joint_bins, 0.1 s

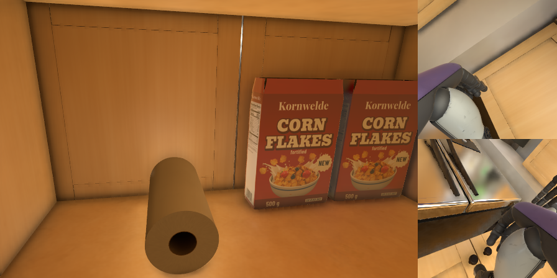R joints 111 13 -68 99 -125 75 121, 793 103 58, 100 0 0, 0 82 -58, 30, tips 28 41 208, 29 119 200, 11 76 130, -17 70 116, -37 69 104. L joints 105 65 -70 141 -151 91 -10, 705 366 44, 89 -45 6, -45 -89 5, 168, tips 26 18 216, 37 -182 218, 7 -183 219, -22 -184 213, -49 -181 180. Torso joints 784. Camera 1490 -53 310, -94 19 -27, 19 98 2

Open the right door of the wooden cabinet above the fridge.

127 128 128 126 128 127 126 39 127 126 131 128 129 128 128 128 128 128 128 128 128 128 128 128 128 128 128 128 128 128 255 128 128 128 128 128 128 128 128 128 128 128 128 128 128 128 128
